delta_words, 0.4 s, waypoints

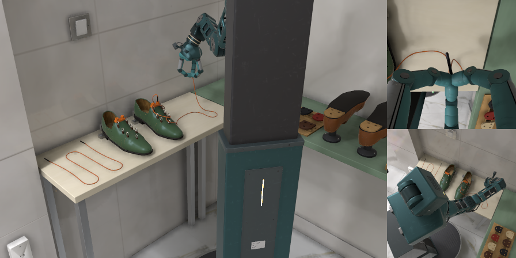R -15 771 1823, 3 100 7, 95 -5 29, 0, tips 0 -7 138, 7 4 138, -7 4 136. Base. Camera 934, -1 49 87, 100 1 0

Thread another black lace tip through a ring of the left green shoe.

R left 34 down 35 near 79 tipaway 6 ccw 25 tipright 4t500507495i491495493m507496495 B500500500
